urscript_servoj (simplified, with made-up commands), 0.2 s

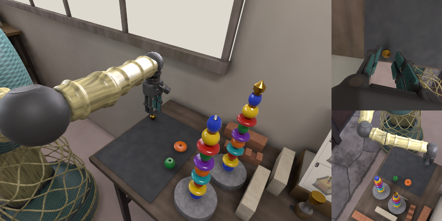R joints 99 -3 80 88 100 81 -64, 623 315 73, 0 -1 -100, -44 -90 1, 38. Torso joints 557. Camera 895 -329 605, -24 75 -61, 94 33 3
servoj([1.7363, -0.0559, 1.3994, 1.5321, 1.7476, 1.4063, -1.1253])
rq_move(168)
set_torso([0.557])

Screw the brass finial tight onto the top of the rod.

servoj([1.7326, -0.0563, 1.3957, 1.5329, 1.7442, 1.4027, -1.1242])
